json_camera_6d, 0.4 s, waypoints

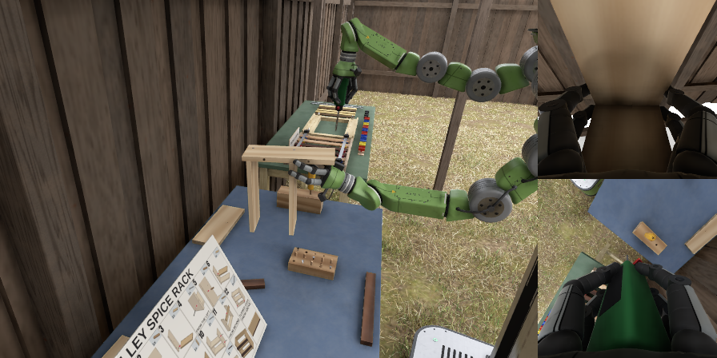R 283 -313 1432, -9 89 44, -91 10 -39, 18, tips 20 -16 145, 18 18 145, -18 18 145, -18 -18 145. L 85 -55 1098, -91 -41 -3, -16 43 -89, 92, tips 19 55 146, 18 -54 146, -18 -54 146, -18 54 147. Base. Camera 790, 3 -90 -43
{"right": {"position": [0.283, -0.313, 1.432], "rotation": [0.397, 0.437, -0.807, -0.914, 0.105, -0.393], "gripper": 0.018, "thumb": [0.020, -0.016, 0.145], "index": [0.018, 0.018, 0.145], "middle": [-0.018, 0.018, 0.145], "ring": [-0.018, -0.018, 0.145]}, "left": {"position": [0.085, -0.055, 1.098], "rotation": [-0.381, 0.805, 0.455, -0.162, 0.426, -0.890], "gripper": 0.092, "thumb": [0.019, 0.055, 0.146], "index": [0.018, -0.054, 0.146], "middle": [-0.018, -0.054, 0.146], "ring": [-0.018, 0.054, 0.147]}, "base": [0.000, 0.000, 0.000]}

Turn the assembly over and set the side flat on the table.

{"right": {"position": [0.283, -0.314, 1.431], "rotation": [0.398, 0.437, -0.806, -0.913, 0.106, -0.393], "gripper": 0.003, "thumb": [0.018, 0.013, 0.129], "index": [0.018, -0.023, 0.120], "middle": [-0.018, -0.024, 0.119], "ring": [-0.018, 0.023, 0.120]}, "left": {"position": [0.085, -0.058, 1.094], "rotation": [-0.391, 0.800, 0.454, -0.159, 0.428, -0.890], "gripper": 0.077, "thumb": [0.018, 0.007, 0.137], "index": [0.018, 0.013, 0.123], "middle": [-0.018, 0.014, 0.123], "ring": [-0.018, -0.015, 0.124]}, "base": [0.000, 0.000, 0.000]}
